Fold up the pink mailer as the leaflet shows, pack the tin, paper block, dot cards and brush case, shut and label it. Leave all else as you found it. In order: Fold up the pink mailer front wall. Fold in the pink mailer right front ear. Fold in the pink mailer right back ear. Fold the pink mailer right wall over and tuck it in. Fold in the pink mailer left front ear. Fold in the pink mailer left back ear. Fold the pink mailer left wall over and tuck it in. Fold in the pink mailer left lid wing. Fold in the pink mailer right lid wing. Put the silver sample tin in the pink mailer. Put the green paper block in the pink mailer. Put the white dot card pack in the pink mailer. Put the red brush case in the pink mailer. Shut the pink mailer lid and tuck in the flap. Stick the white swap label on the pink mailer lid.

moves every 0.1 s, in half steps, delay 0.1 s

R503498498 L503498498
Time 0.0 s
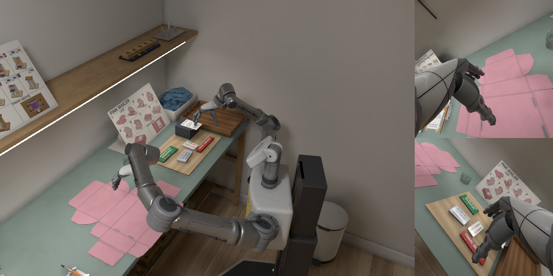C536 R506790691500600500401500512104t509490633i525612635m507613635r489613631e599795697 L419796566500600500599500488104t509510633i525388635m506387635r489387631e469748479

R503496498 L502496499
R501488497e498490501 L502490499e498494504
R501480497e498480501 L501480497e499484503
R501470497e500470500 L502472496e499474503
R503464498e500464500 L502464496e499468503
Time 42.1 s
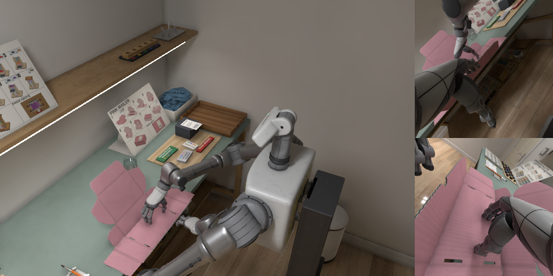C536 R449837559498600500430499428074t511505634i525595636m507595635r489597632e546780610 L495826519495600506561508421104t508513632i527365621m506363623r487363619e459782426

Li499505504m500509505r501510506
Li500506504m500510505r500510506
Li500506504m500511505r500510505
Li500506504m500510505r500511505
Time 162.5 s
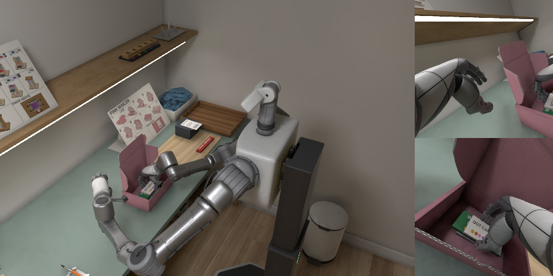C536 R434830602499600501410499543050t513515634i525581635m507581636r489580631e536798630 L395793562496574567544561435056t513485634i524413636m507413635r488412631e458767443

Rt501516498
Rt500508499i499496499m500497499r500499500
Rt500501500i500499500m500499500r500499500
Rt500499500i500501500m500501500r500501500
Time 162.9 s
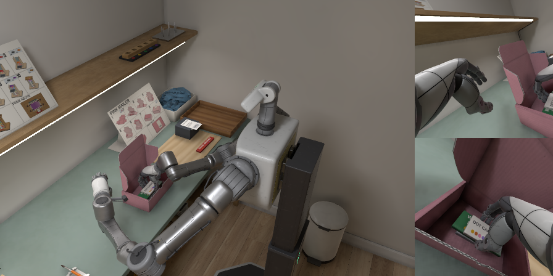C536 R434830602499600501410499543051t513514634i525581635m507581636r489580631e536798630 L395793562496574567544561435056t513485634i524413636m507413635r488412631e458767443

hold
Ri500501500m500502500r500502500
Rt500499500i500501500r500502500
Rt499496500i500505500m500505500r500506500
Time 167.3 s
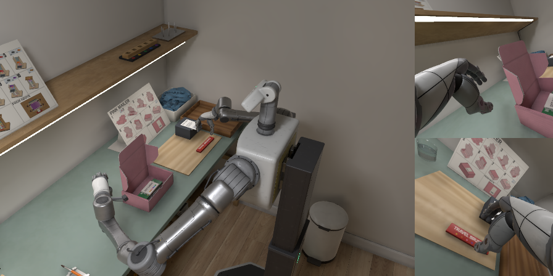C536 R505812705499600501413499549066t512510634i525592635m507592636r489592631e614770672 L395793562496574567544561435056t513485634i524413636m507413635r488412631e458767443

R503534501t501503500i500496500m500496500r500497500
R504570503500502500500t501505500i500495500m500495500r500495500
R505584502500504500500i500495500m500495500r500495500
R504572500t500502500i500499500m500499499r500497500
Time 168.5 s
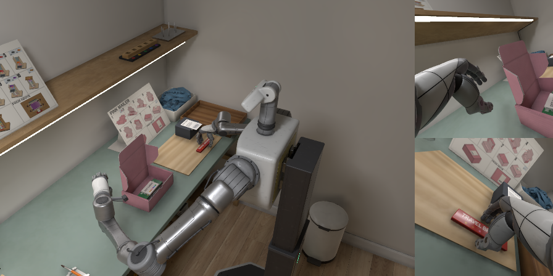C536 R506836706499600501414499551052t513518634i525585635m507586636r489587631e612782665 L395793562496574567544561435056t513485634i524413636m507413635r488412631e458767443

Rm499499499
Rt500498500
R502500499t500501500i500498500m500498500r500498500
Rt501505500i500495500m500495500r500495500
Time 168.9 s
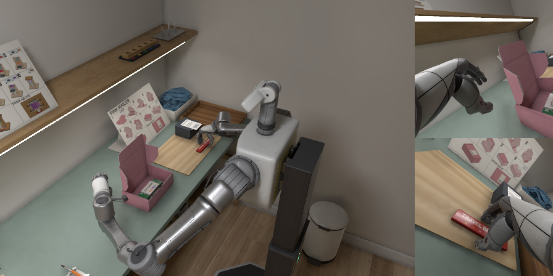C536 R506836706499600500414499551053t513516634i525585635m506585635r489587631e612782665 L395793562496574567544561435056t513485634i524413636m507413635r488412631e458767443

Rt501508500i500492500m500492500r500492500
Rt502511500i500490500m500490500r500490500
Rt502511500i500489500m500489500r500489500
Rt502510500i500489500m500489500r500489500
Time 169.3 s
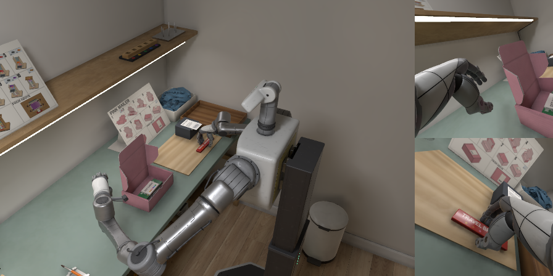C536 R506836706500600500414499551039t514522634i525577635m506577635r489578632e612782665 L395793562496574567544561435056t513485634i524413636m507413635r488412631e458767443

Rt502510500m500490500
Rt500502499i500499499m500500499r500498500
Rt501509498i499498499m500500499r500498499
Rt501514496i499495498m500499498r500497499
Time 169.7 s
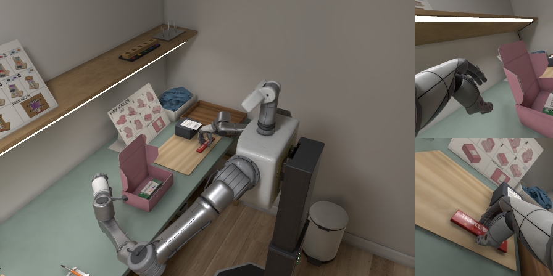C536 R505835706499600500414499551028t514525635i525570636m506570636r489570632e612782665 L395793562496574567544561435056t513485634i524413636m507413635r488412631e458767443

R502496499t501516496i499493498m500497499r500497499
R502474499t501516497i499491498m500495499
R501448497t501515497
R495420487t501515497
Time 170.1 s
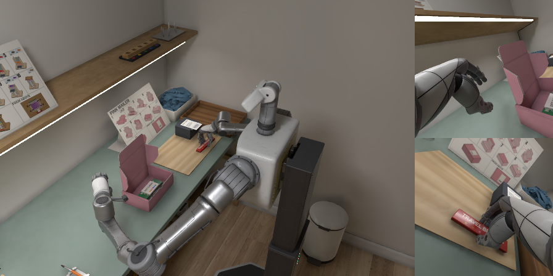C536 R506834706499600500414499551028t515527634i524570635m506571635r489570632e612781665 L395793562496574567544561435056t513485634i524413636m507413635r488412631e458767443

R487406475t501516496m500496498
R479410461t501515496
R471428450t501515496
R464456436500498500500t501515497e468500512
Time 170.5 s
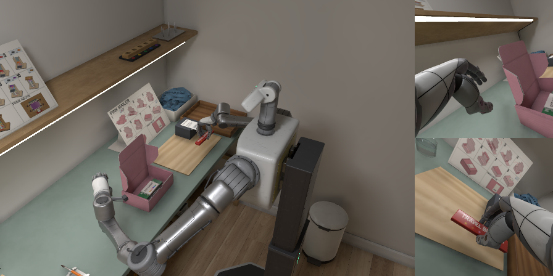C536 R503817701499600501414499551027t515526634i524570636m506570635r489570632e612776669 L395793562496574567544561435056t513485634i524413636m507413635r488412631e458767443

R459480427500496500500t501515497e461514503
R455492415t501515497i500492498
R451494408498496501500t501516496
R450496402500496500500t501516496
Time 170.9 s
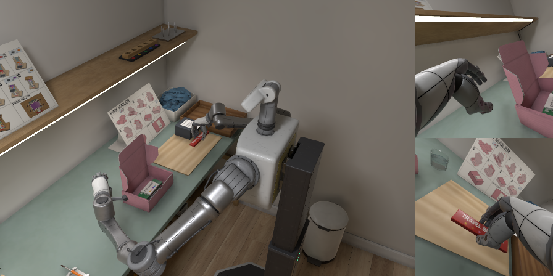C536 R495812687499600501413499550027t515526634i525570636m506570635r489570632e605779670 L395793562496574567544561435056t513485634i524413636m507413635r488412631e458767443

R449496403500496500500t501516496
R448498401499496498500t501515497
R447498404497496499500t501515497
R446498402498496501500t501515497
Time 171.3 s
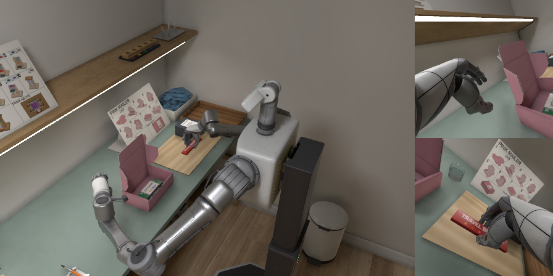C536 R485811667499600501412499548027t515526634i525570636m506570635r489570632e592787666 L395793562496574567544561435056t513485634i524413636m507413635r488412631e458767443

R447496404498496501500t501516496
R447498404500496500500t501516496m500496499
R443498406t501516496
R441498407500496500500t501515497e411518461
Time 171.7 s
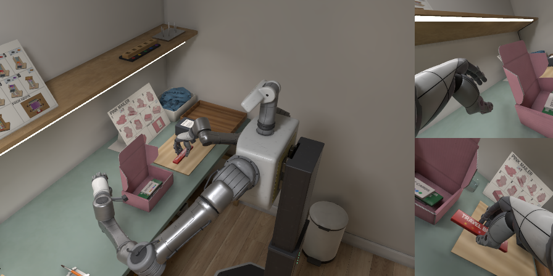C536 R473811647499600501411499546027t515526634i525570636m506570635r489570632e575793659 L395793562496574567544561435056t513485634i524413636m507413635r488412631e458767443

R441498409t501515496e413512460
R440498412t501515496e413508455
R436498414498498501500t501515496e413506451
R434498413t501515497e414502448
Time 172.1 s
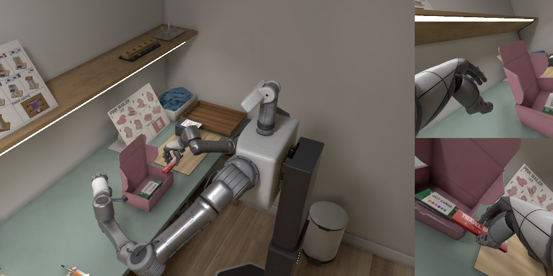C536 R461811628500600501410499544027t515526634i525570636m507570635r489570632e558797650 L395793562496574567544561435056t513485634i524413636m507413635r488412631e458767443

R433500416t501515497e417498446
R434500422500498500500t501515497e423492448
R437506432t501516496e431490451
R443530444499498503500t501516496e452494455
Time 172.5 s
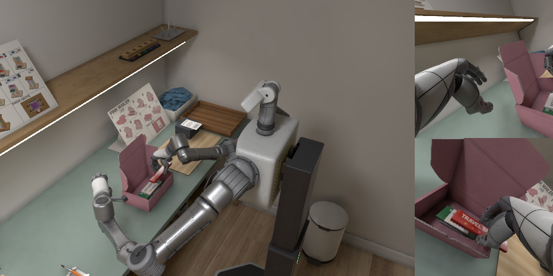C536 R446811610500600501410500543027t515526634i525570636m507570635r489570632e541796638 L395793562496574567544561435056t513485634i524413636m507413635r488412631e458767443

R451552458t501516496e471502463
R468558478t501515496e490506476
R483550498t501515496e501506488
R494542506t501515496e507506496
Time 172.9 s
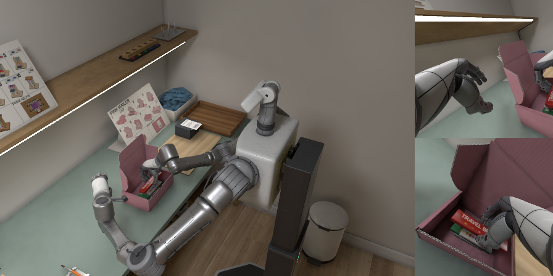C536 R436820600500600501410500543027t515526634i525570636m507570635r489570632e533796631 L395793562496574567544561435056t513485634i524413636m507413635r488412631e458767443

R499534507t501515497
R501520506t501515497
Rt501515497
Rt501516496
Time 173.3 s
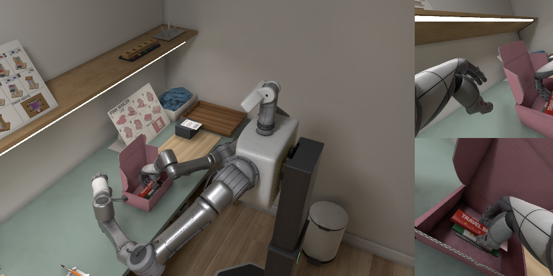C536 R434827601499600500409499542027t515526634i525570636m507570635r489570632e535797630 L395793562496574567544561435056t513485634i524413636m507413635r488412631e458767443

Rt501516496
Rt501515497
Rt501515497
R504498503t501515497
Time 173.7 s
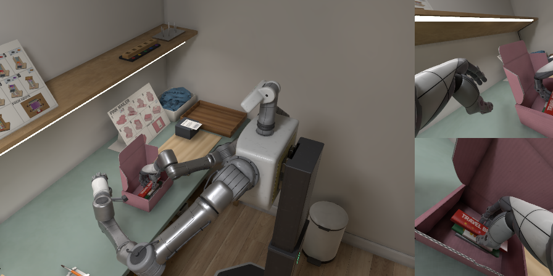C536 R434827601499600500409499542027t515526634i525570636m507570635r489570632e535797630 L395793562496574567544561435056t513485634i524413636m507413635r488412631e458767443

R505498504t501515496
Rt501515496
Rt501515496
R503498501t501515497
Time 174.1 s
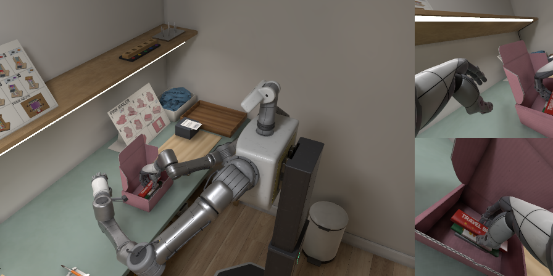C536 R434827602499600500410499543027t515526634i525570636m507570635r489570632e535797630 L395793562496574567544561435056t513485634i524413636m507413635r488412631e458767443

Rt501515497
Rt501508499i499496499m500498500r500499500
Rt500500499i500500501m500499500r500499500
Rt500499500i500501500m500501500r500501500
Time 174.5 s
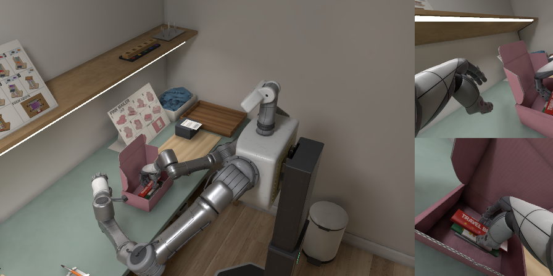C536 R434827602499600500409499543028t515526634i525570636m507570636r489570632e535797630 L395793562496574567544561435056t513485634i524413636m507413635r488412631e458767443

hold
Rt500500499i500501499m500502500r500502500
Rt500499500i500502500
Rt499496500i500505500m500505500r500505500
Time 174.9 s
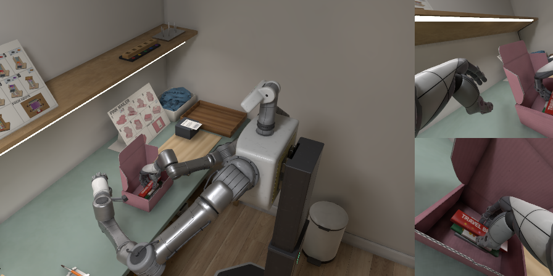C536 R434827602499600500409499543031t514524634i525571636m507572636r489571632e535797630 L395793562496574567544561435056t513485634i524413636m507413635r488412631e458767443

Rt499493500i500510500m500509500r500510499
Rt499496500
Rt500499500
Rt500502500
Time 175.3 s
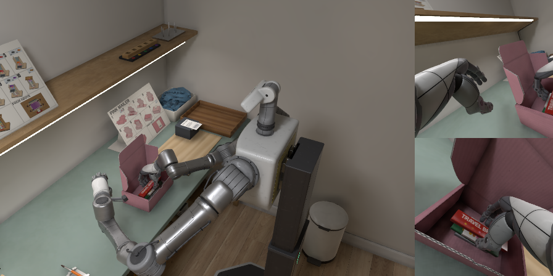C536 R434827602499600500409499543045t513518634i525580636m507580636r489580631e535797630 L395793562496574567544561435056t513485634i524413636m507413635r488412631e458767443

hold
R506482499
R512452496
R521430493503500505500
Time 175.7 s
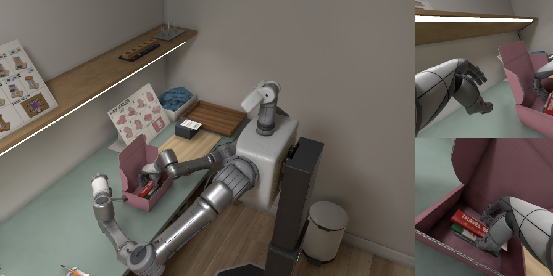C536 R435826602499600500409499543045t514520634i525582636m507581636r489582631e535797630 L395793562496574567544561435056t513485634i524413636m507413635r488412631e458767443

R532426492507496512500
R546434489510494519500e526504523
R560440489513492525500
R554456492509494522500
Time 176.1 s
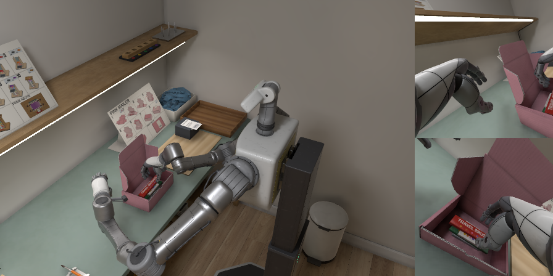C536 R440812600490599504409490540045t514520634i525582636m507581636r489582631e537797633 L395793562496574567544561435056t513485634i524413636m507413635r488412631e458767443

R532478497
hold
hold
hold
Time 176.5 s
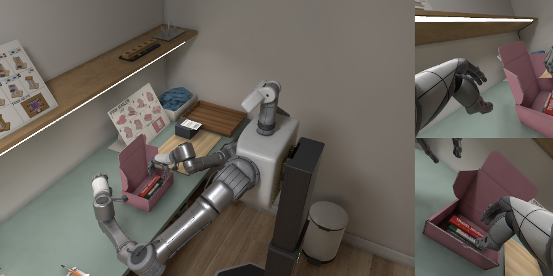C536 R446807599480598508410479537045t514520634i525582636m507581636r489582631e543799635 L395793562496574567544561435056t513485634i524413636m507413635r488412631e458767443

hold
R540488490506498515500t500499500i500501499m500502499r500501500
R574478481512496527500t499495500i500504500m500505500r500505500
R582472479513494534500t499492500i500508500m500508500r500508500e573520518
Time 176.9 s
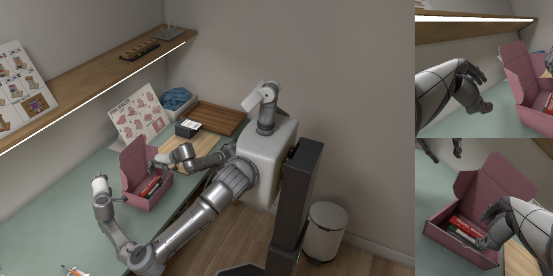C536 R448806599478597509410476537045t514520634i525582635m507582636r489582631e545800636 L395793562496574567544561435056t513485634i524413636m507413635r488412631e458767443

R566470483513494534500t498490500i500510500m500510500r500510500e563512521
R545470487512494535500t498489500i500511500m500511500r500510500e553506519
R532470492512494535500t498489500i500511500m500511500r500511500e545502517
R522468495513494534500t498489500i500511500m500511500r500511500e540498520
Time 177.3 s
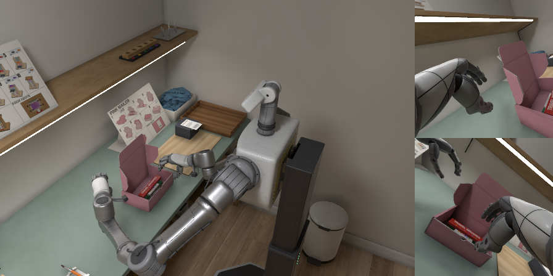C536 R461800595454587516418451530067t512509634i525593635m507593635r489593631e559803639 L395793562496574567544561435056t513485634i524413636m507413635r488412631e458767443

R516466496513494534500t498489500i500510500m500510500r500511500e531496520
R506464499510494531500t498490499i499508500m500510499r500510500e517492520
R492462502509496529500t499490498i499509499m500510499r500510499e501490520
R463454511509496525500t499490497i500510497m500511498r500510497
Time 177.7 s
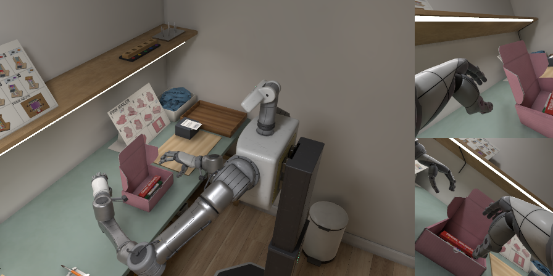C536 R463792595435573521431431522096t509495634i525607635m507607635r489608631e565803643 L395793562496574567544561435056t513485634i524413636m507413635r488412631e458767443

R437450518508496523500t499493497m500507498
R419448522505496522500e442472519
R414452525506498520500r500501500e437470518
R410460527506498520500e438468515
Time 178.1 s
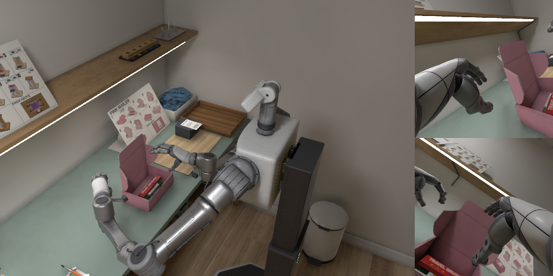C536 R451782598423560523443420517104t508486631i525617633m507617633r488618628e558799646 L395793562496574567544561435056t513485634i524413636m507413635r488412631e458767443

R408468531505498518500e443468512
R410482534504498516500e449470511
R415492536502498512500e455472508
R430506535
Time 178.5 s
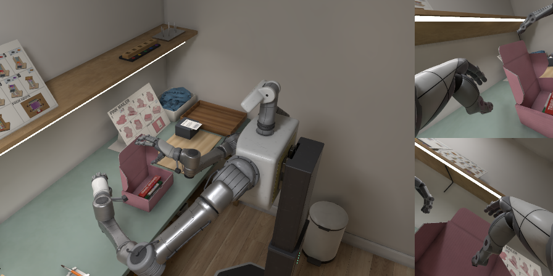C536 R431775603416549524453413513104t508485630i525617632m507617633r488618629e546793649 L395793562496574567544561435056t513485634i524413636m507413635r488412631e458767443

R450512529
R474526516
R494536506
R503528501
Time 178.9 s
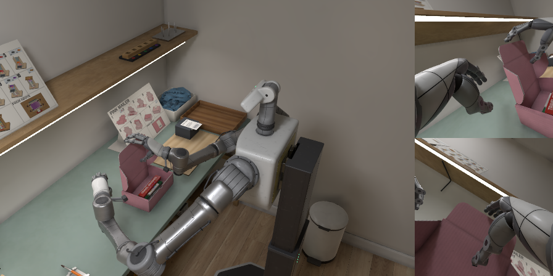C536 R419778609415547524455412512104t508485630i525617632m507617633r488618629e541790648 L395793562496574567544561435056t513485634i524413636m507413635r488412631e458767443

hold
hold
hold
R504504503i500497501
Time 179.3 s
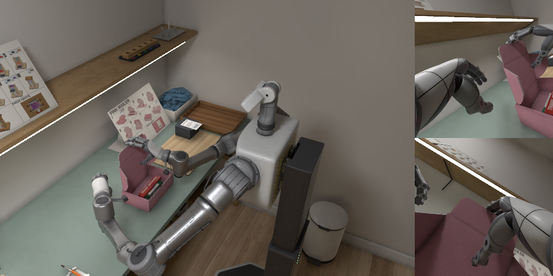C536 R419782609415547524455411512104t508485630i525620631m507617633r488618629e542791648 L395793562496574567544561435056t513485634i524413636m507413635r488412631e458767443

R507510501i499496501
R512512498
R517514493i499493503e505502502
R521514493i500491504
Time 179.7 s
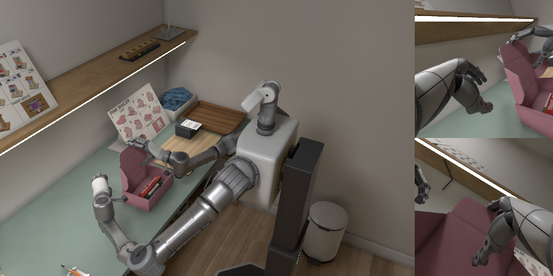C536 R420783608415546524455411513104t508485630i525623630m507617633r488618629e543792647 L395793562496574567544561435056t513485634i524413636m507413635r488412631e458767443

R523516492i500488505
R525518491i499485506
R528522489i499483506
R532526488i499480507
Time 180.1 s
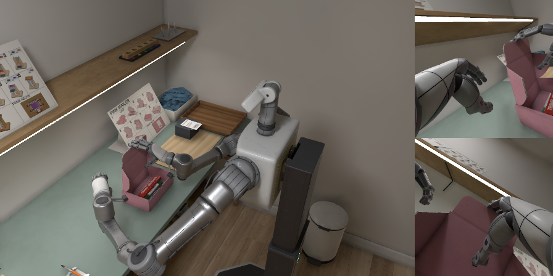C536 R424784606414546524456411512104t508485630i525626628m507617633r488620628e545793648 L395793562496574567544562435056t513485634i524413636m507413635r488412631e458767443

R534534487i499478507r500497501
R534548487i499477508m499500500
R530562489i499475508r500495502e526516493
R520574494499500494500i499473509r500495502e520512494
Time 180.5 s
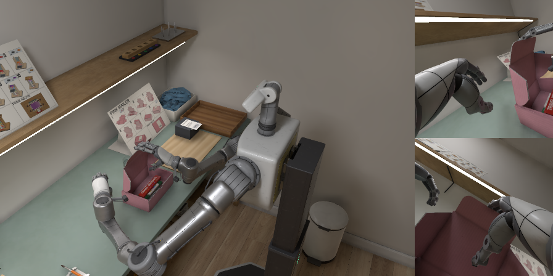C536 R432787603414544524457410512104t508485630i525626628m507618633r489621628e551796646 L395793562496574567544562435056t513485634i524413636m507413635r488412631e458767443

R510566497i499482505r500499500
R506554499i499488503r500501500
R504536500i499492502
R504520500i499495501r500501500
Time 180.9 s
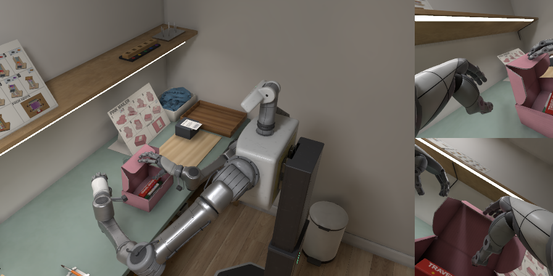C536 R434800601414546524456411512104t508485630i525607635m506618633r489617629e554799645 L395793562496574567544561435056t513485634i524413636m507413635r488412631e458767443

Ri499497501
R501504502i500498500
Ri500498500
Ri500499500
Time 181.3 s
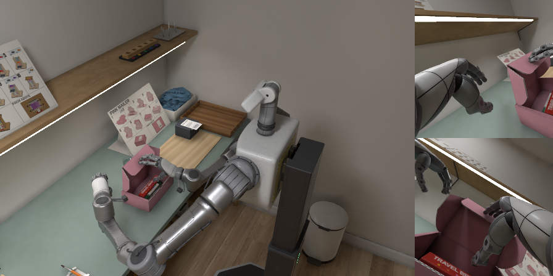C536 R434803601414546523455411512104t508485630i524611635m506618633r489618629e555799644 L395793562496574567544561435056t513485634i524413636m507413635r488412631e458767443

Ri500499500
Ri500499500m501499500
hold
R506486499i500498500
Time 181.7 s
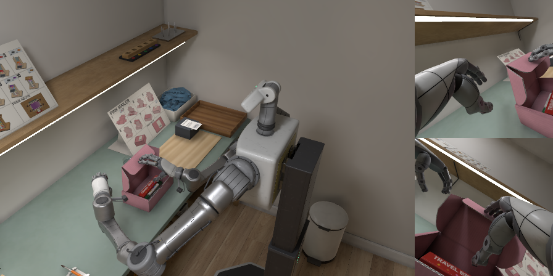C536 R434803601415546523455411512104t508485630i525615633m506619632r489618629e555799644 L395793562496574567544561435056t513485634i524413636m507413635r488412631e458767443

R516454492i500499500
R530432489i500499501e506496508
R544432497e516494517
R559444517i500500501e534490530
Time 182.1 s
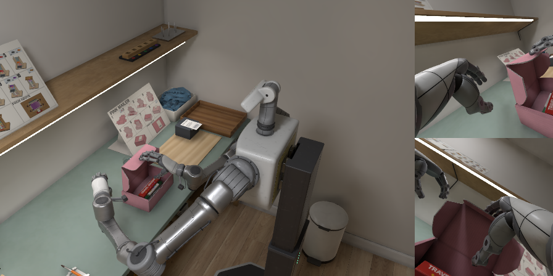C536 R437795600415547523455412512104t508485630i525615633m507617633r489618629e556799645 L395793562496574567544561435056t513485634i524413636m507413635r488412631e458767443

R573456543i500502499e558484546
R566468549e558482546
R538484530
hold
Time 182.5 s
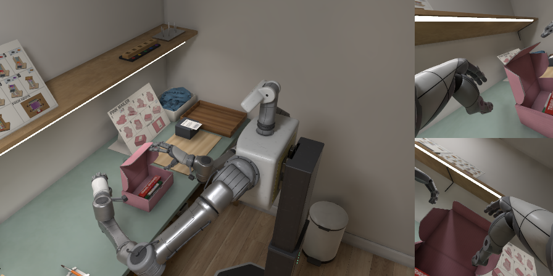C536 R450786606415547523454412512104t508485630i525616633m507617633r489618629e566796653 L395793562496574567544561435056t513485634i524413636m507413635r488412631e458767443

R502500499i500501500
hold
R508490519497496499500t500502502i500498502m500497502r500496502
R519472558492486493500t501506503i500494503m500494503r500493502
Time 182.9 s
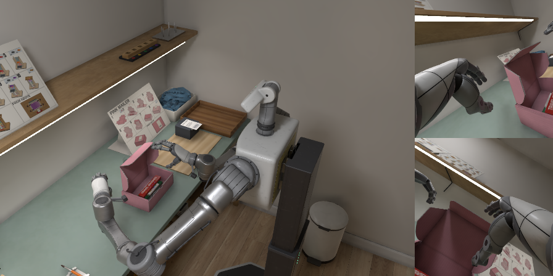C536 R451786607415547523455412512104t508485630i525618632m507617633r489618629e567796654 L395793562496574567544561435056t513485634i524413636m507413635r488412631e458767443

R526458588485476490500t501509503i500491503m500491502r500490502e558412601
R527458599483472489500t502511502i500489502m500490501r500490501e569390608 L505498504
R524466596483470489500t501509501i500489500m500489500r500490500 L505498504
R517476588482470487500t501505500i500490500m500489500r500489500 L505498504
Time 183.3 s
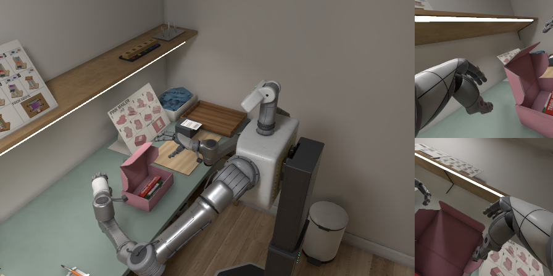C536 R454780622416554507447416513097t509494634i525607636m507608635r489607631e577781671 L395793562496574567544561435056t513485634i524413636m507413635r488412631e458767443

R514484581484470486500t500503500i500490500m500489500r500489500 L505498504
R512490573484470486500t501505500i500490500m500490500r500489500 L506498506
R502502567486472487500t501507500i500490500m500494500r500495500 L505498509
R483520561490476485500t502510500i500497500m500495500r500495500 L505498509
